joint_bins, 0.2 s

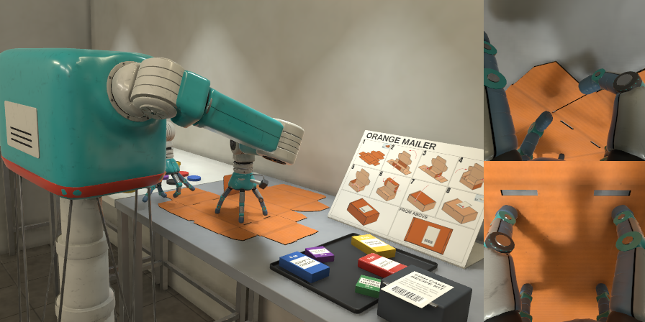R joints 63 30 -73 85 68 -81 -68, 454 -108 12, 0 0 -100, -70 71 0, 126, tips 0 -73 123, 73 0 123, 0 73 123, -73 0 123. L joints 58 45 -78 115 66 -67 -8, 350 117 22, 1 -23 -97, 0 97 -23, 45, tips 0 30 112, 94 0 110, 0 -29 111, -95 0 110. Torso joints 521. Base. Camera -454 -991 448, 70 68 -21, 71 -71 4

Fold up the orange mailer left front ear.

128 128 128 128 128 128 128 236 128 128 128 128 128 128 128 128 128 128 128 128 123 123 123 125 119 129 131 93 128 128 128 128 128 128 128 128 128 128 128 128 128 128 128 128
